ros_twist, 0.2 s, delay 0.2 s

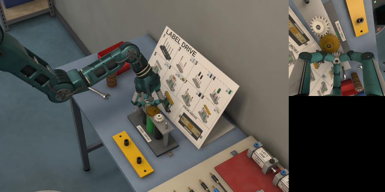R 545 -104 133, 0 0 -100, -54 84 0, 15, tips 0 -16 135, 13 8 135, -13 8 135. Base. Camera -37 -922 1263, 39 56 -74, 82 -57 1

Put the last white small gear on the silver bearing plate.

twist: {linear: {x: 0.002, y: -0.002, z: -0.004}, angular: {x: 0.00, y: 0.00, z: 0.00}}
gripper: {position: 0.013}
thumb: {thumb_x: 0.000, thumb_y: -0.022, thumb_z: 0.015}
index: {index_x: 0.030, index_y: 0.025, index_z: 0.020}
middle: {middle_x: -0.032, middle_y: 0.022, middle_z: 0.024}
cmd_vel: {linear: {x: 0.000, y: 0.000}, angular: {z: 0.00}}
